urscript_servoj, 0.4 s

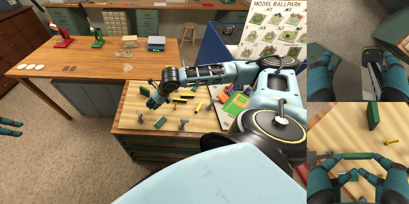R joints 78 76 -94 131 66 -68 136, 417 -246 89, 29 8 -95, 24 -97 -1, 68, tips 18 -42 131, 19 42 131, -19 8 126, -19 -8 125. L joints 71 58 -50 101 -95 115 -51, 466 307 248, 0 0 -100, 0 -100 0, 112, tips 19 66 131, 19 -66 131, -19 -66 131, -19 66 131. Torso joints 688. Base. Head -32 53. Camera 116 -40 580, 51 -32 -80, -53 -85 0
servoj([1.3685, 1.3293, -1.6351, 2.2899, 1.1450, -1.1834, 2.3664]) # right
rq_move(100) # right
set_thumb([0.018, -0.042, 0.131]) # right
set_index([0.019, 0.042, 0.131]) # right
set_middle([-0.019, 0.008, 0.126]) # right
set_ring([-0.019, -0.008, 0.125]) # right
servoj([1.2478, 1.0135, -0.8730, 1.7670, -1.6646, 2.0122, -0.8979]) # left
rq_move(0) # left
set_thumb([0.019, 0.066, 0.131]) # left
set_index([0.019, -0.066, 0.131]) # left
set_middle([-0.019, -0.066, 0.131]) # left
set_ring([-0.019, 0.066, 0.131]) # left
set_torso([0.688])
set_base([0.000, 0.000, 0.0000])
set_head([-0.5596, 0.9184])

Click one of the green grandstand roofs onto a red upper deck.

servoj([1.1991, 1.5131, -1.7279, 2.3570, 0.7073, -0.6831, 2.3335]) # right
rq_move(133) # right
set_thumb([0.018, -0.026, 0.130]) # right
set_index([0.019, 0.017, 0.128]) # right
set_middle([-0.019, 0.008, 0.125]) # right
servoj([1.2484, 1.0117, -0.8743, 1.7644, -1.6670, 2.0119, -0.8994]) # left
set_base([0.000, 0.000, -0.0002])
set_head([-0.5579, 0.9186])
